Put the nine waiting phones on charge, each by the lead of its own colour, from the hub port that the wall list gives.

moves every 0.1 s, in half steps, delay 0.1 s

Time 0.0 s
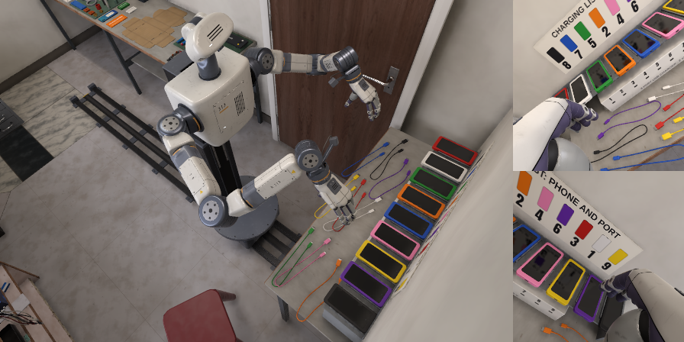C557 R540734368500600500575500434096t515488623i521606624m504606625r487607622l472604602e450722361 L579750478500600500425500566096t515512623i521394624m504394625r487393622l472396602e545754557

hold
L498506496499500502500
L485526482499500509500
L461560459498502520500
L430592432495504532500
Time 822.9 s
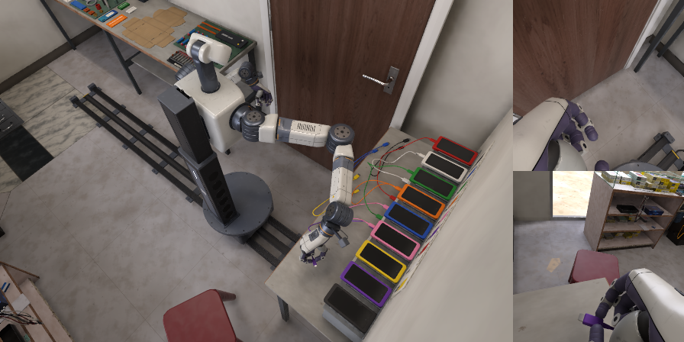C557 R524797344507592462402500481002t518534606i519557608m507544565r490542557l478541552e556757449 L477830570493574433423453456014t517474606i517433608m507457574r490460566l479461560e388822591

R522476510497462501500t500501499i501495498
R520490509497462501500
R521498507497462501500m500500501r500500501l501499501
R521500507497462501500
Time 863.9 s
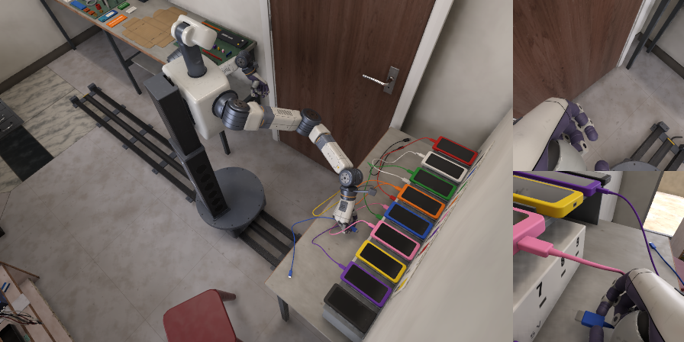C557 R567822383532589467434497425004t517533606i518559609m506544565r490542557l478541552e529778492 L473817574486574434419453465014t517474606i517433608m507457574r490460566l479461560e386810605

R519500483499500497500
R537500468496500495500
R541500466496500495500e510496458
R531502474498500496500
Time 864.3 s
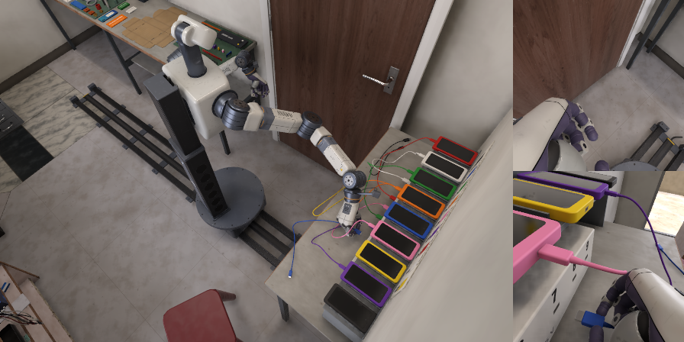C557 R572822379534588466434497425004t517533606i518559609m506544565r490542557l478541552e530778488 L473817574486574434419453465014t517474606i517433608m507457574r490460566l479461560e386810605

R517500487
hold
hold
hold
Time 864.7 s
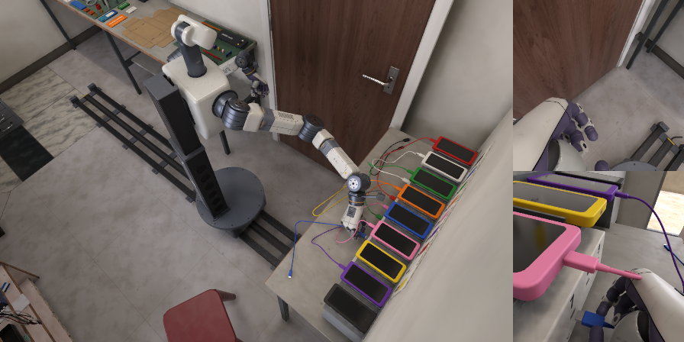C557 R575822377535587465433497425004t517533606i518559609m506544565r490542557l478541552e531777483 L473817574486574434419453465014t517474606i517433608m507457574r490460566l479461560e386810605

R503500499498500499500
R505498499
R505498499
R505500496
R505500496
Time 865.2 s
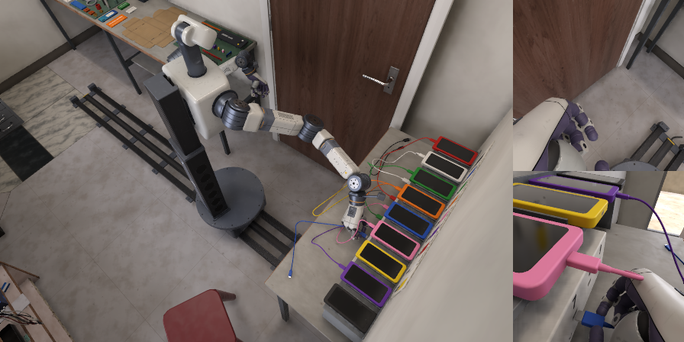C557 R576822376536586465433497425004t517533606i518559609m506544565r490542557l478541552e531778483 L473817574486574434419453465014t517474606i517433608m507457574r490460566l479461560e386810605

R506500494
hold
Ri501494497r499500501l500500501
Rt501505498i501493497r499500500
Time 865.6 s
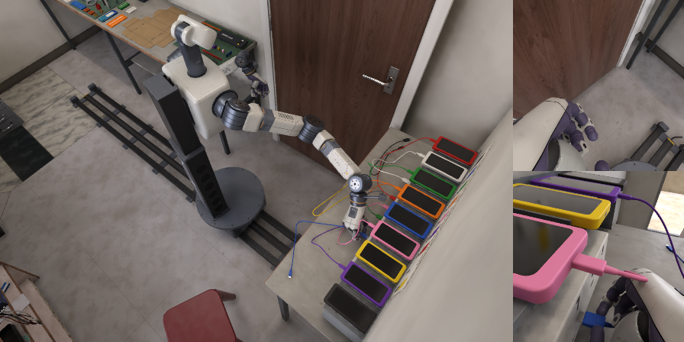C557 R576822376536586465433497426004t517533606i518559609m506544565r490542557l478541552e531777482 L472817574486574434419453465014t517474606i517433608m507457574r490460566l479461560e386810605

Ri501492496m500500499r500501499l500501499
Rt501506497
Rt502507497i502491495m500501498
Rt502511495i503488493m500500499
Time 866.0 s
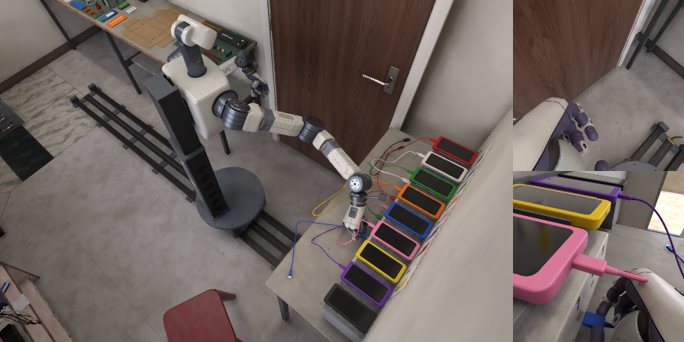C557 R576822376536586465433497426004t517533606i518559609m506545564r490543557l478542551e531777482 L472817574486574434419453465014t517474606i517433608m507457574r490460566l479461560e386810605

Rt503520488i505479486m500500501r500499501l501499501
R505500499t504529479i506472476
R508500498t505530478m500500501r499500500
R509500496i507471475m500500499l500501499
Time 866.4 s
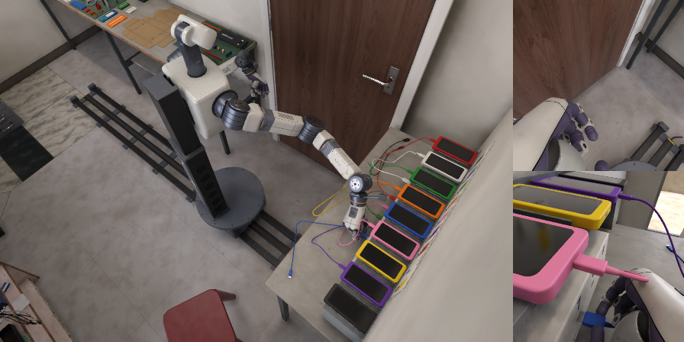C557 R577822375536586465433497426004t517534606i518560609m506545564r490542557l479541552e531777482 L472817574486574434419453465014t517474606i517433608m507457574r490460566l479461560e386810605

R510502494r500501499
R513502494
hold
hold
